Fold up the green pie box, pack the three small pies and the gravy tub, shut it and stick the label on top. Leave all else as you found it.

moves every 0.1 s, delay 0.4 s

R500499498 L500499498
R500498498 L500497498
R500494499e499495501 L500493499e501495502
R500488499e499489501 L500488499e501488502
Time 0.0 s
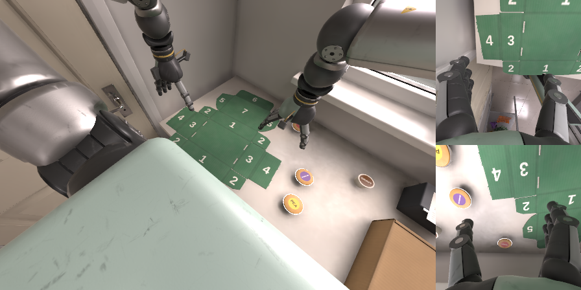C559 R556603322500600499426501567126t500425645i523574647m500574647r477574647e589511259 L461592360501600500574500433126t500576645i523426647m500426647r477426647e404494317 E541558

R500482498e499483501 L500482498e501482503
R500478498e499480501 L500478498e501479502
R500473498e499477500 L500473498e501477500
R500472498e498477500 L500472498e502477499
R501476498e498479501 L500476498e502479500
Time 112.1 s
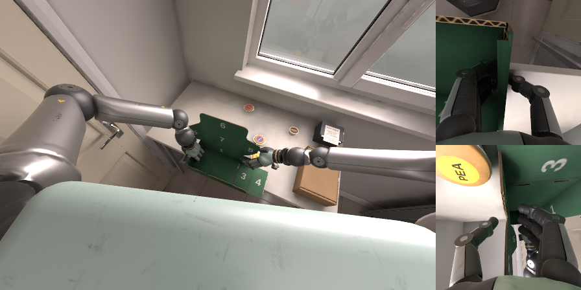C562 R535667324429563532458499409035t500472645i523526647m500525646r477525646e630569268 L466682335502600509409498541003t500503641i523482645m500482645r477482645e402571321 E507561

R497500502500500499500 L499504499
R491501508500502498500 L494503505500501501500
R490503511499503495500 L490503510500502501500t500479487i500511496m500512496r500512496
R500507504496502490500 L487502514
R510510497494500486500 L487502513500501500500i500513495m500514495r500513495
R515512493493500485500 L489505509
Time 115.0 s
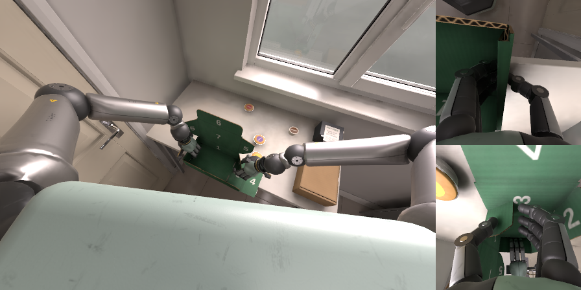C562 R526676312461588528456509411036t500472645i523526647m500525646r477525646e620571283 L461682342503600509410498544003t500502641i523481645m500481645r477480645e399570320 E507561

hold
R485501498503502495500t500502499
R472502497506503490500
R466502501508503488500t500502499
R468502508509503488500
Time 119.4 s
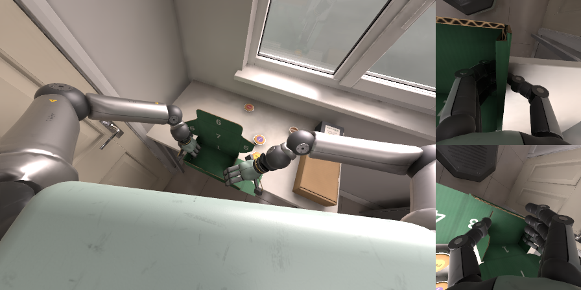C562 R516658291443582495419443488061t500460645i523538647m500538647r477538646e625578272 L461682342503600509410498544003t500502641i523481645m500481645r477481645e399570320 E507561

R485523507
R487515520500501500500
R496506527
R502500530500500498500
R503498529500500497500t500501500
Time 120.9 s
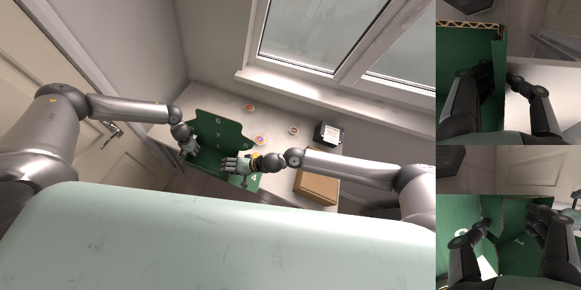C562 R508671309432572514430430515060t500460645i523538647m500538647r477538646e621590268 L461682342503600510410498544003t500502641i523480645m500481645r477481645e399570320 E507561

R483501490
Rt500501501
hold
hold
R509487500500500503500e512490497
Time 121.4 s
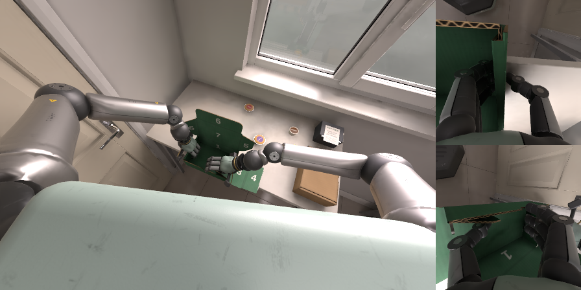C562 R493670308436576513426435516060t500460644i523538647m500538647r477538646e609595278 L461682342503600510410498544003t500502641i523480645m500481645r477481645e399570320 E507561

R518475501501500506500e524483489
R525470499501502507500e532480480 L499503498
R528471495501504507500 L499501498500501501500
R532479486502510506500 L499501498500502501500
R533488478502515504500t500499500
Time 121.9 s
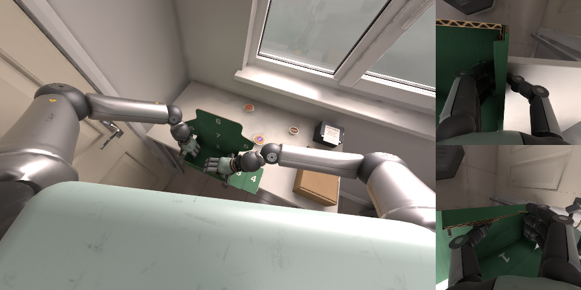C562 R493668308435575513426434515059t500461645i523538647m500538647r477538646e610595278 L461682342503600510410498544003t500502641i523480645m500481645r477481645e399570320 E507561

R531495473501517502500 L499501498500500501500
R527499475500516501500
R516501485500511501500
R505500495
hold
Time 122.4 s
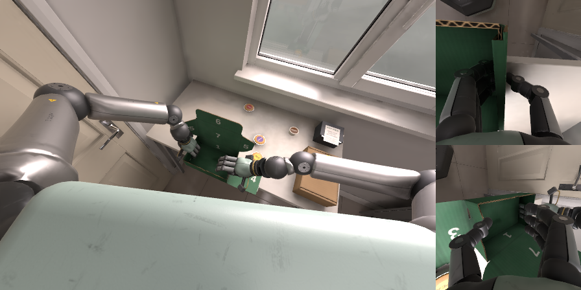C562 R508656302431568525436426523059t500461645i523538647m500538647r477538646e627586259 L461682341503600509411498545003t500502641i523480645m500481645r477481645e399569320 E507561

hold
hold
hold
R498500498
hold
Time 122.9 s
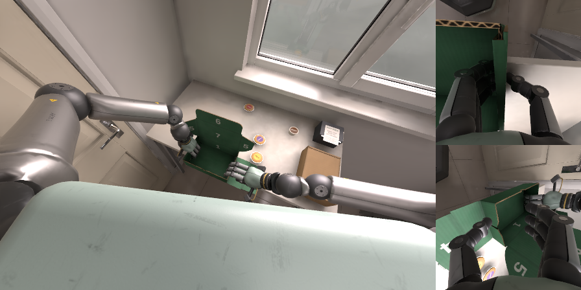C562 R516656296435566536442425532060t500461645i523538647m500538647r477538646e632584247 L460682342502600509411498545003t500502641i523480645m500481645r477481645e399570320 E507561

R498500499
R499500499
hold
hold
L500499499500500500500
hold
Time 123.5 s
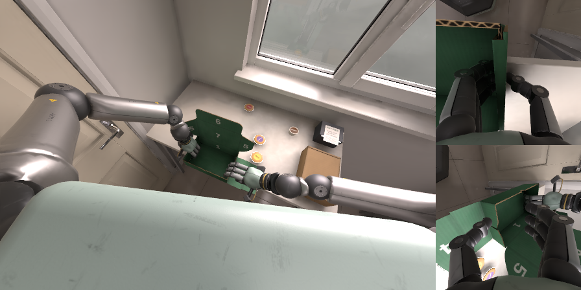C562 R515656296434566536442425532060t500461645i523538647m500538647r477538646e632584247 L460682342502600509411498545003t500502641i523480645m500481645r477481645e399570320 E507561

hold
hold
R514507489500508500500 Lt500487494i500508498m500509498r500508498
R528516479500516500500 Lt500498499i500501500m500502500r500501500
R529529473501519501500 Lt500501500i500499500m500499500r500499500
R521538474502518501500
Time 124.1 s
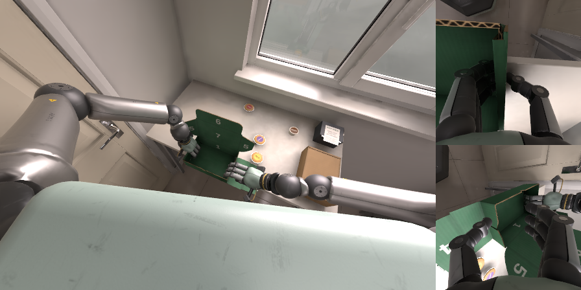C562 R515656296434567536442425532060t500461645i523538647m500538647r477538646e632584247 L461682341503600509411498545003t500502641i523480645m500481645r477481645e399569320 E507561

R512543477502516501500 Lt500500499i500499499m500499499r500499499
R504540481502513501500 Lt500501500r500499500
R501526488501508500500 Lt500504500i500496500m500496500r500496500
R500508495501503500500 L499497500t500515502i500492501m500490501r500491501
L501482499500499500500t500523502i500489501m500487501r500488501
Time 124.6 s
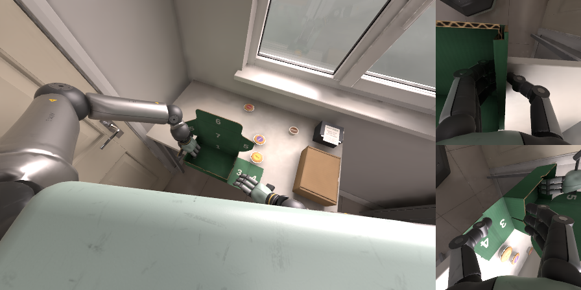C562 R526669286446565553454424546060t500461645i523538647m500538647r477538646e633587233 L460682342502600509411498545008t500504642i523478646m500479645r477480645e399569321 E507561

L503465498499499499500t500520502m500491501r500491501
L507456497499499498500t500514502i500496501m500496501r500496501
L512457495498498498500i500499500m500500501
L527472490497499499500i500501500m500502500r500501500e517488512
L540493486496500499500t500502500i500502500r500502500e533501517
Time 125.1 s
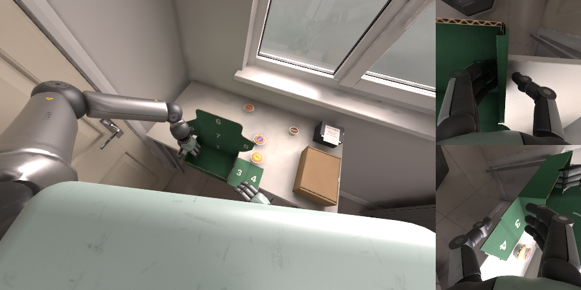C562 R527678282451564559459423549060t500461645i523538647m500538647r477538646e628596228 L461677341503600509410498544033t500519644i523470646m500469646r477470646e398568320 E507561

L539515486496500500500i500503500m500503500r500503500e536513515
L529530490496500500500i500503500m500503500r500503500e530520509
R499500499 L514539494i500503500m500503500r500503500
L503539496
L499531498i500502500m500502500
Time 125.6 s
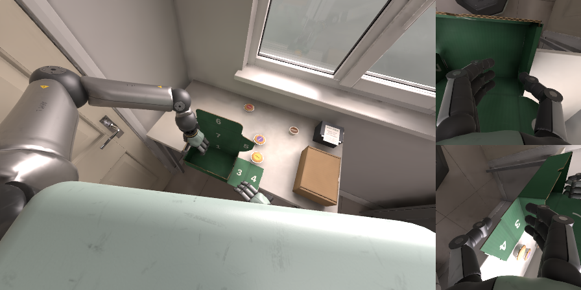C562 R527678282451564559459423549060t500461645i523538647m500538647r477538646e628596229 L475664337506600504410503543043t500529645i523468646m500468646r477469647e403561324 E507561

L499520499
L499510499
hold
hold
Lt500501501
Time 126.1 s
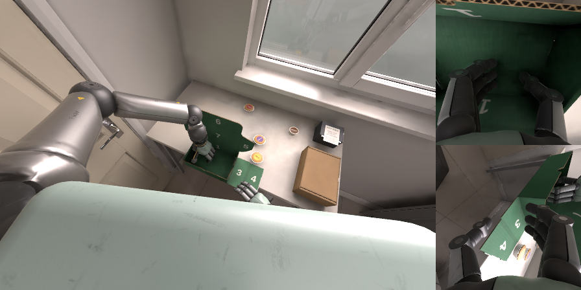C562 R527678282451564559459423549060t500461645i523538647m500538647r477538646e628596228 L480682335505600501410504543040t500529645i523472646m500471647r477472647e413573325 E507561

hold
hold
R499499500
hold
R500499500 Lt500502501
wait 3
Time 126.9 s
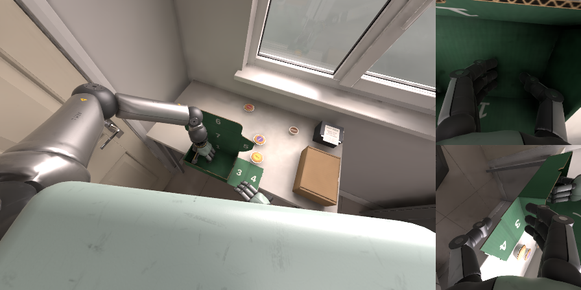C562 R527678282451564559459423549060t500461645i523538647m500538647r477538646e628596229 L480683335504600502410503543039t500529644i523472646m500472646r477472647e414574326 E507561

R499500500 L500503499t500502502
L500506499
L499508499
L499509499
hold
L500509499
L500510499499500497500
R499499500 Lt500503502
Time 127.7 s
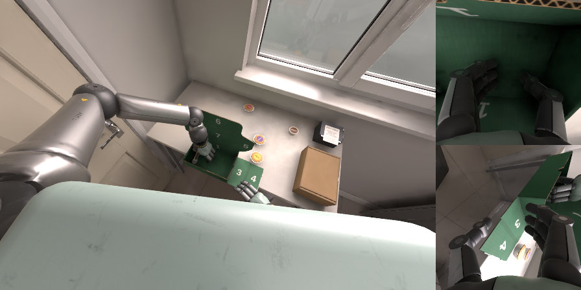C562 R527678283451564559459423549060t500461645i523538647m500538647r477538646e628596229 L480683335504600502410503543039t500529645i523472646m500472646r477472647e414574326 E507561

hold
hold
hold
R504509507
R508518514e498502510 Lt500504502
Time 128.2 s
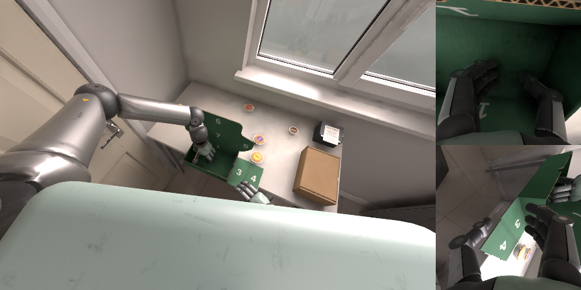C561 R527678283451564559459423549060t500461645i523538647m500538647r477538646e628596230 L480683336503600502410502543039t500529645i523472646m500472646r477472647e415574327 E507561

R509514520
R510507522
R511502524
R510498523 Li500499500
R507490518
R503483512
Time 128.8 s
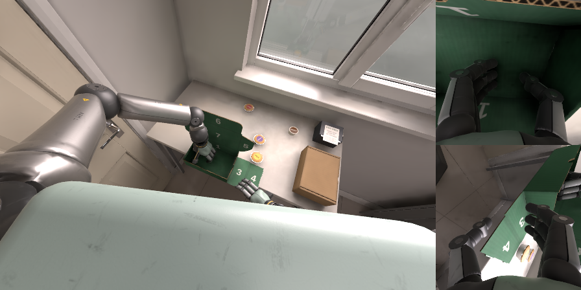C561 R530683288451564559459423549060t500461645i523538647m500538647r477538646e628596233 L480683336503600502410502543040t500529645i523472646m500472646r477472647e415574327 E507561

R500477510501497501500
R497474511502494502500t500501499 Li500500501
R495471516504491504500
R491470519506487506500
R488471520507485508500t500502500 L497510497
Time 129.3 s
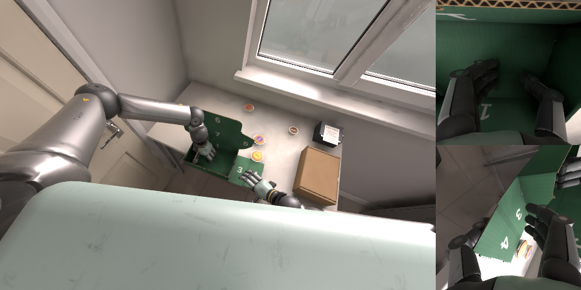C562 R534680297451564559459423549060t500460645i523538647m500538647r477538646e630592235 L480683336503600503410502543040t500530645i523472646m500472646r477472647e415574326 E507561

R485472520508484511500
R483476518509485513500t500503500e499498515 Lt500502502
R481480516509486514500
R479485514509488516500t500504500
R479489513509491517500
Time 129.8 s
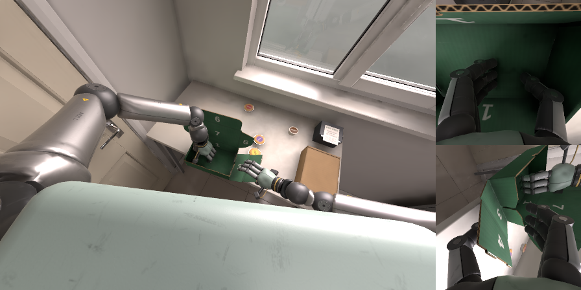C562 R531666305435554554459416535062t500459645i523538647m500538647r477538646e634584238 L480683336503600502410502543041t500530645i523472647m500472646r477472647e415574326 E507561

R478494511508495515500 Li500500499
R480497508505498511500
R486498504503500506500
R490499503 Lt500502501
Rt500499501
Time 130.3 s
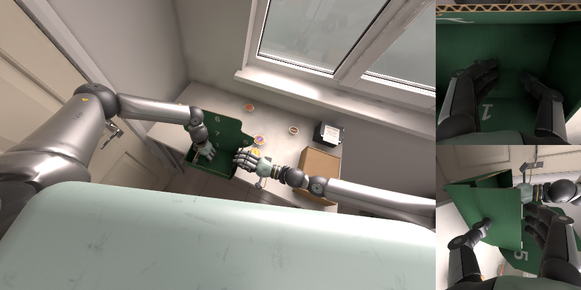C562 R522656314413525543478403511060t500460645i523538647m500538647r477538646e631588246 L480683336504600502410502543040t500530645i523472647m500472646r477472647e415574326 E507561

R496501500500500501500t500498501
Rt500496501
Lt500502502
R497501500t500501501i500498500m500498500r500498500
R497502503500496500500t500504500i500495500m500495500r500495500
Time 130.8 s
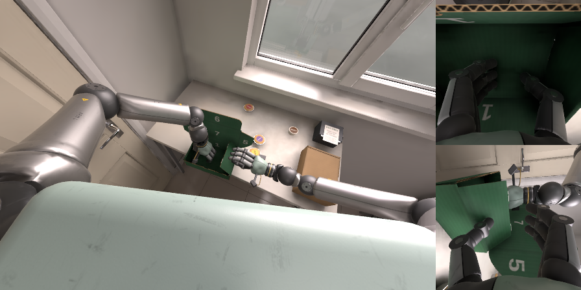C562 R517654316410514542487401506056t500464644i523538647m500538647r477538646e627593248 L480683336503600503410502543040t500530645i523472646m500472646r477472647e414574326 E507561

R498504505500493500500t500504500i500491500m500491500r500491500
R499505504500494500500t500504500i500489500m500489500r500489500
R500506501t500504501i500495500m500495500r500495500
R501507499499500498500i500495500m500495500r500495500
R502507499499501497500t500504500
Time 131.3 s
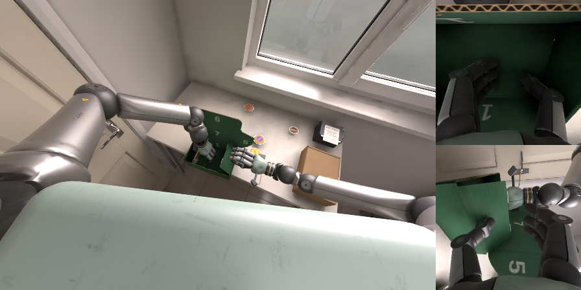C562 R517655317409513538488401505050t500467644i523535647m500535647r477535646e627594249 L480683336503600503410502543040t500530645i523472646m500472646r477472647e415574326 E507561

R503507498498500495500t500509498i500493499m500493499r500493499
R505508497497500493500t500496501i500499500m500499500r500499500
R507506497496500490500t500492502
R508505497496500488500t500488503 Lt500503502
R505507498495500485500t500490502
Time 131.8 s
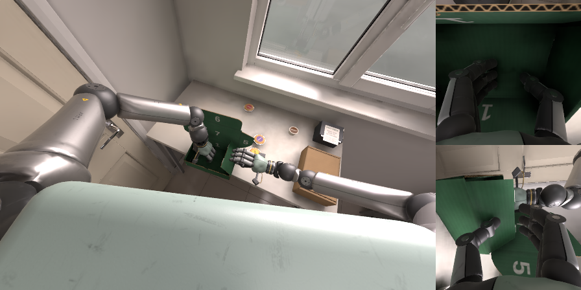C562 R518657317408515535486401505031t500478644i523526647m500526647r477526646e626594251 L480683336503600503410502543040t500529645i523472646m500472646r477472647e415574326 E507561

R501510499494500483500t500492502
R496511501493500482500t500499500
R492512502493500482500t500502500e495495520
R490510503493500482500t500504499e492497524
R489508503494500482500e490498526
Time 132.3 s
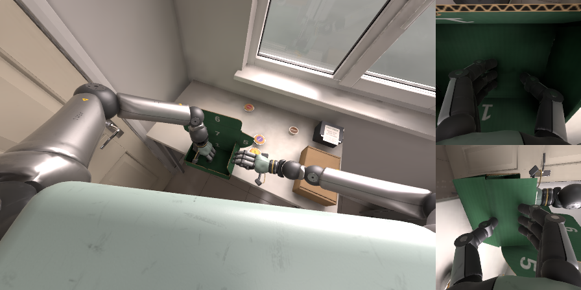C562 R522661315413537533465407513036t500471645i523525647m500525647r477525646e629588251 L480683336503600503410502543040t500530645i523472646m500472646r477472647e415574326 E507561

R489504503495500486500
R491502503496500490500t500501500
R494500502498500494500
hold
hold
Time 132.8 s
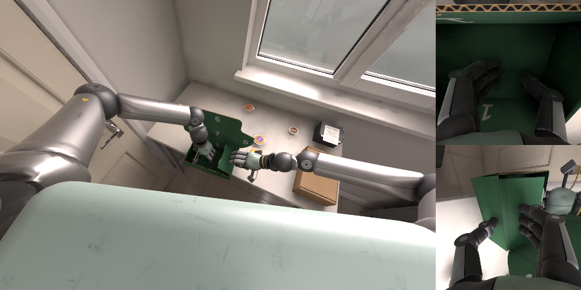C562 R519667317430566527438425523036t500472645i523526646m500526647r477526647e627585261 L480683336503600503410502543040t500530645i523472646m500472646r477472647e415574326 E507561

hold
R496502501499500497500t500497500i500505500m500505500r500504500
R495502501498500495500t500492500i500509500m500510500r500507500
R494503501497500494500t500491500i500510500m500510500
R494504501497500493500t500492500i500508500r500505500
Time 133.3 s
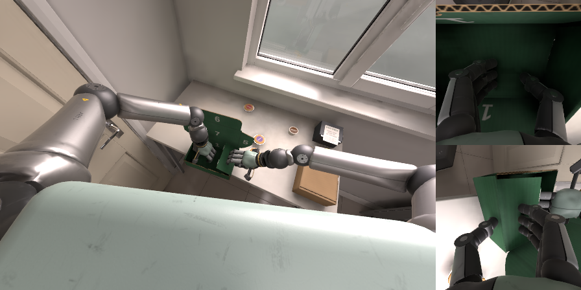C562 R518667317435572525433430526036t500472645i523525646m500525646r477526647e625585266 L480683336503600503410502543040t500530645i523472646m500472646r477472647e415574326 E507561

R495506502497500493500t500497500i500502500m500501500
R496507501497500493500t500501500i500499500r500502500
R497507500497500493500i500498500m500498500
R498506500498500494500i500498500r500501501
R500506499498500494500r500500501
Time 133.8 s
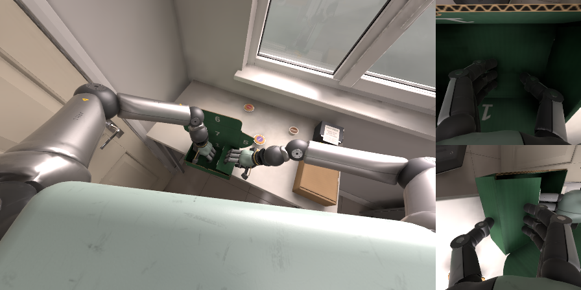C562 R516669317442579522427438528053t500464645i523535646m500535646r477533646e622585270 L480683336503600503410502543040t500530645i523472646m500472646r477472647e415574326 E507561

R503506498498500494500
R505506498498500494500i500498500r500499500
R506505498498500494500m500498500
R504503498498500496500r500498500
Ri500496500
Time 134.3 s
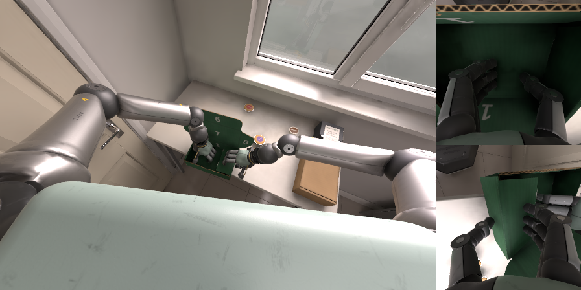C562 R517672317452585519420448531051t500465645i523534646m500534646r477535647e618586277 L480683336503600503410502543040t500529645i523472646m500472646r477472647e415574326 E507561

Rm500496500r500496499
Ri500495500m500495500 Lt500504502
Rr500495499
R501502499499500498500t500502500i500498500m500498500r500499500
R499505500497500492500t500505500i500499500m500500499
